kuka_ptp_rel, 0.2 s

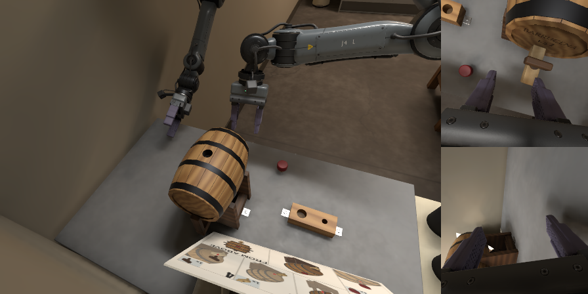R joints 2 11 -37 60 -1 19 -98, 485 -41 874, 79 55 -28, -5 -40 -92, 94. L joints 2 43 -58 119 23 -85 -101, 340 215 979, 35 23 -91, 61 -80 3, 56. Torso joints 655. Base. Camera 645 580 1455, -33 -56 -76, -80 59 -9

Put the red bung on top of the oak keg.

R: PTP_REL {A1 -0.04, A2 0.08, A3 0.02, A4 0.08, A5 -0.02, A6 -0.02, A7 0.02}
L: PTP_REL {A1 -14.49, A2 -4.05, A3 14.89, A4 1.00, A5 1.63, A6 2.37, A7 -4.37}
